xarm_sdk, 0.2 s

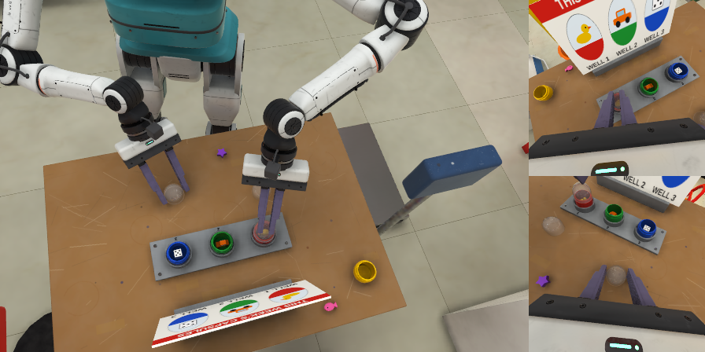R 481 57 24, 46 36 -81, 62 -78 0, 49. L 569 279 86, 55 -2 -84, -3 -100 0, 13. Base. Camera 835 212 925, -42 6 -91, -5 99 9
right.set_servo_cartesian([481.2, 57.4, 24.3, 179.9, -35.8, 38.4])
right.set_gripper_position(322)
left.set_servo_cartesian([568.9, 278.9, 85.8, 179.9, -33.2, -1.9])
left.set_gripper_position(85)
base.move(0.0, 0.0, 0.0)

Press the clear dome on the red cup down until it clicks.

right.set_servo_cartesian([481.3, 57.4, 24.3, 179.9, -35.8, 38.4])
right.set_gripper_position(305)
left.set_servo_cartesian([568.0, 278.5, 78.8, 179.9, -33.1, -1.9])
base.move(-0.2, 0.0, 0.0)
